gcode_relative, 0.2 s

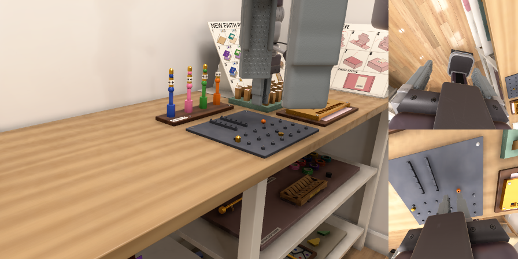R 252 -427 70, 0 0 -100, -81 -59 0, 19. L 470 198 254, 0 0 -100, 0 -100 0, 94. Base. Camera 576 457 303, -15 -93 -33, -99 15 3

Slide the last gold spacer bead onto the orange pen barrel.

T1 G91 G1 X-11.8 Y39.5 Z-12.0 A0.3 B0.2 C-1.0 S19.1
